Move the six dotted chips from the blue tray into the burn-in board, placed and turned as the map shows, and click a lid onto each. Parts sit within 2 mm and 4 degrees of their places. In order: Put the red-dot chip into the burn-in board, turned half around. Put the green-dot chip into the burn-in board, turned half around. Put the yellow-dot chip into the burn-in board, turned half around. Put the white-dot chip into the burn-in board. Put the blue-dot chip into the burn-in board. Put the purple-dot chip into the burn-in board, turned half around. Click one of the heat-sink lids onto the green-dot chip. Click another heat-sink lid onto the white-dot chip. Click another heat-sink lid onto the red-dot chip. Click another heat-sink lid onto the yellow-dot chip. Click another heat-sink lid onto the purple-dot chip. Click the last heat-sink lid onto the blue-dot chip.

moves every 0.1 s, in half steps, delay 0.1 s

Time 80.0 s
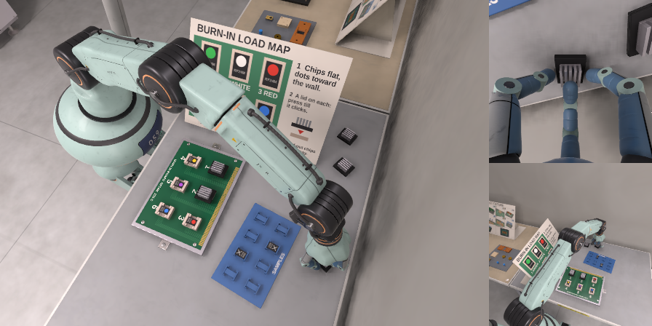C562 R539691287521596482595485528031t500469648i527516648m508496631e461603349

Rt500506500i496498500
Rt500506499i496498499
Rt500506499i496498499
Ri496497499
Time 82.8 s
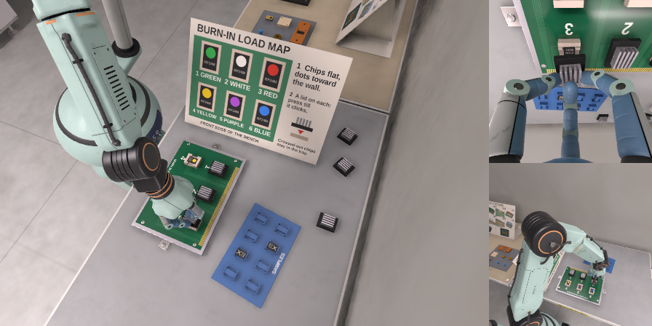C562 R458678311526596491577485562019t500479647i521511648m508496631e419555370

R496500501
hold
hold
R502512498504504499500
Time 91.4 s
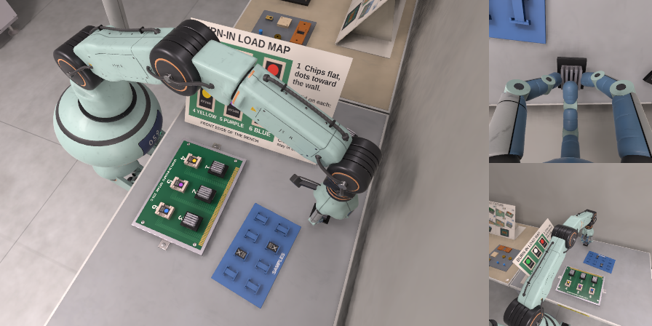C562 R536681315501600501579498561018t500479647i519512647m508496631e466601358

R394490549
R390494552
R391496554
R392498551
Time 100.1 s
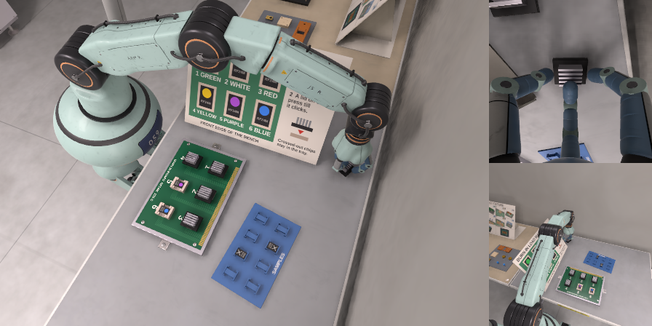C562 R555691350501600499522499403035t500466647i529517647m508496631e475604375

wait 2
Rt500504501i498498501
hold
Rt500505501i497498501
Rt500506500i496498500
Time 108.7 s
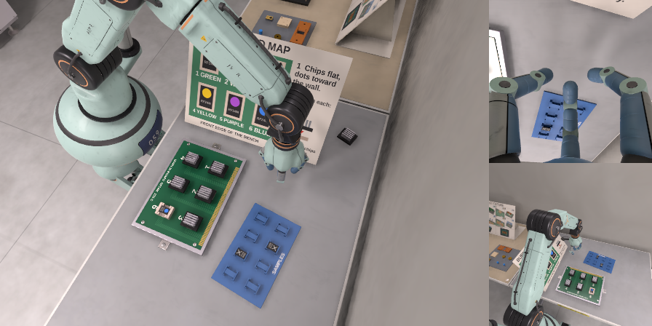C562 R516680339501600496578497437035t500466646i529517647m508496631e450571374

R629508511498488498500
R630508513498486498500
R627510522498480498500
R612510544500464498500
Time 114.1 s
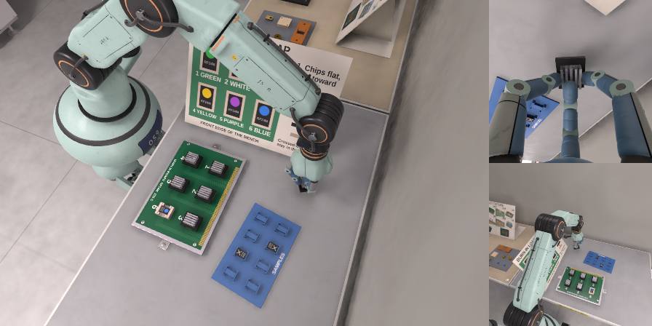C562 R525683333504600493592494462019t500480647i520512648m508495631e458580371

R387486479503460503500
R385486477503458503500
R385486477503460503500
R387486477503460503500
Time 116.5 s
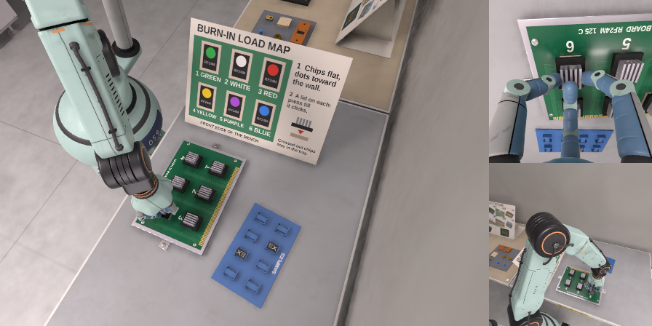C562 R439684318501600503581497558019t500480647i520511648m508495631e419556368

R500512500
R500512500
R500514500
R500518500t500499500i497499499
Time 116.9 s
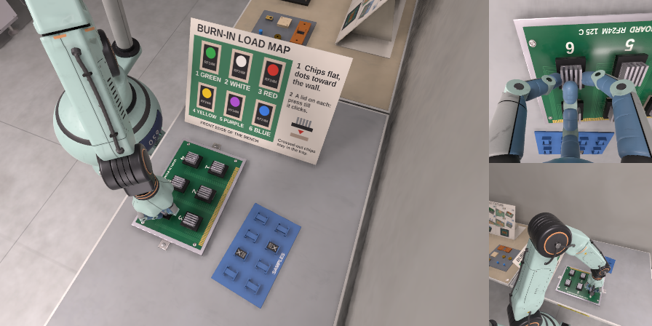C562 R439687318502600503581497558018t500480646i520512647m508495631e420556367

hold
Ri498498500
R500508502
R500502502
R500496502
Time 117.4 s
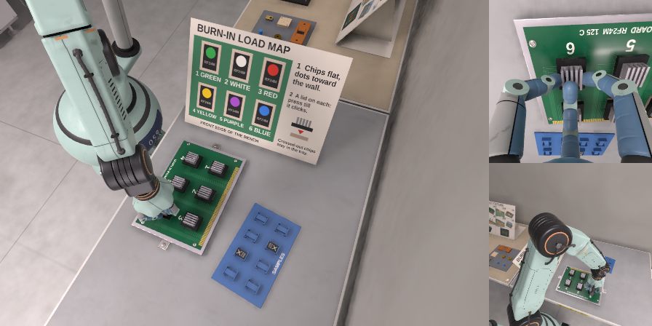C562 R439687318502600503581497558019t500480646i520512647m508495631e420557366

R500492500
hold
R500496500
hold
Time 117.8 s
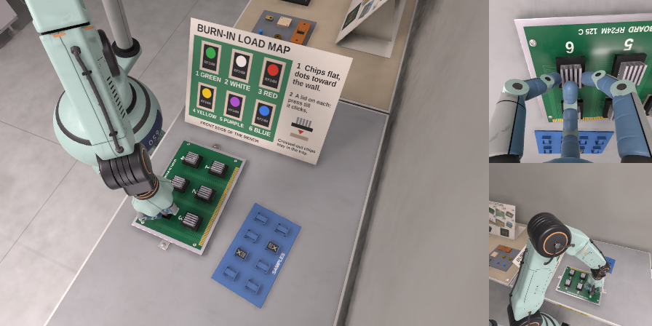C562 R439686318502600503581496558020t500478647i520512648m508495631e419556367

hold
Rt500497499i503501500
hold
Rt500497499
Rt500495500i502502500
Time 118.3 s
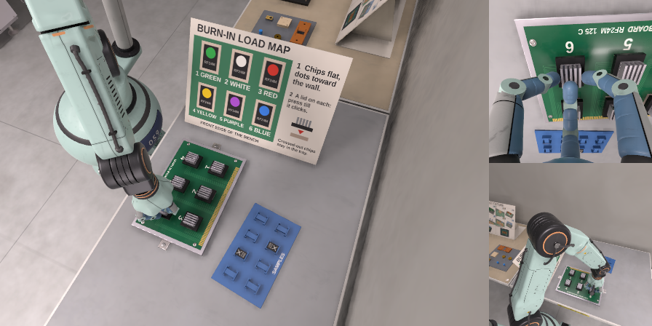C562 R439686318502600503581496558023t500476646i522513648m508495631e419556367

Rt500494500i502502499
Rt500493501i503501499
Rt500494501i503501499
Ri503501500
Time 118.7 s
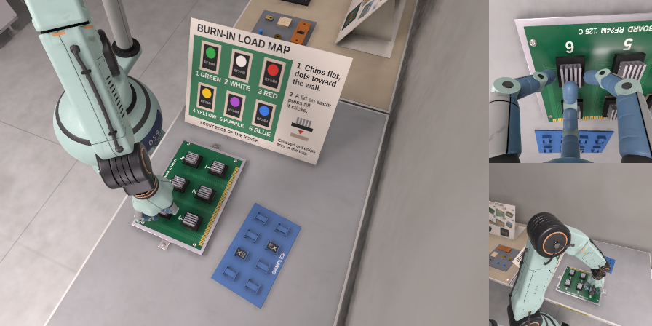C562 R439686318502600503581496558030t500469646i525515647m508495631e419556367

Ri504502500
hold
hold
hold
R500486500i501501500m484510510
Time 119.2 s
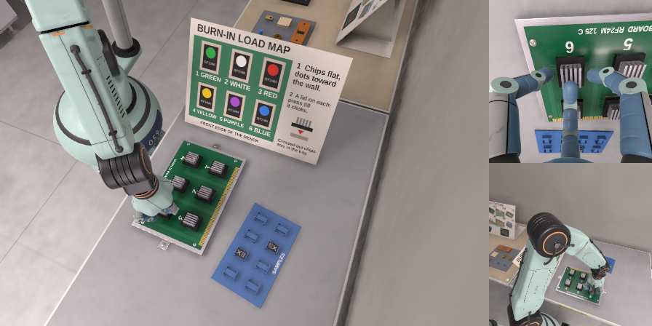C562 R439686318502600503581496558035t500466647i529517647m508495631e419556367

R500468500t500488500i511507500m454527516
R500442500t500476500i521512500m448530515
R500422500t500467500i530517500m447530507
R500408500498500502500t500464499i533519499m456525500
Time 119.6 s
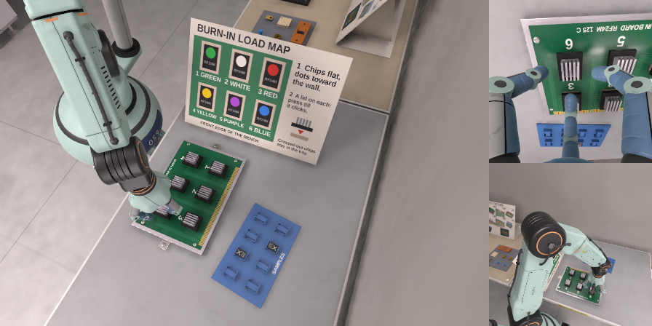C562 R439679318502600503581496558065t500454647i538522647m473516647e417554372

R500406500t500475499m472516498
R502414500498500502500t500488499
R500428500497500503500t500496500
R500448500t500499500
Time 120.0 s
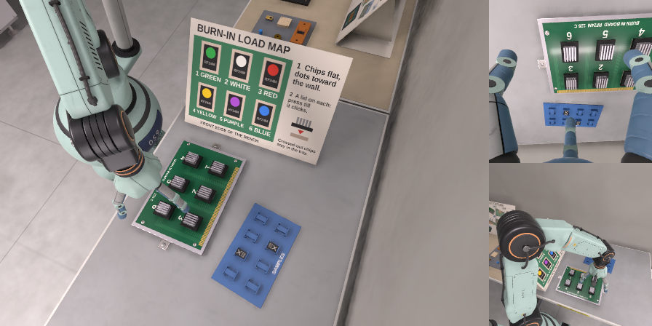C562 R439661318501600502582498558142t500420647i569540647m431540647e411549384

R502468500
R502486498500500502500
hold
hold
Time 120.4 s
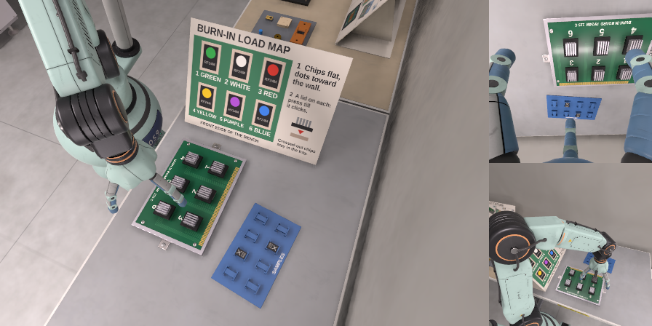C562 R439651318500600500582500558142t500418647i571541646m430541647e409548388

hold
hold
hold
hold
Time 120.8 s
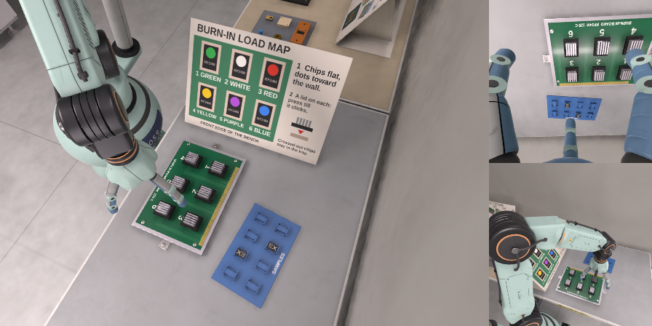C562 R439651318500600500582500558142t500418647i571541646m430541647e409548388

hold
hold
hold
hold
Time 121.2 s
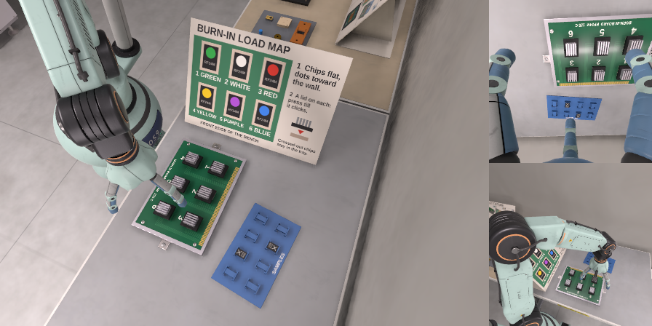C562 R439651318500600500582500558142t500418647i571541646m430541647e409548388

done
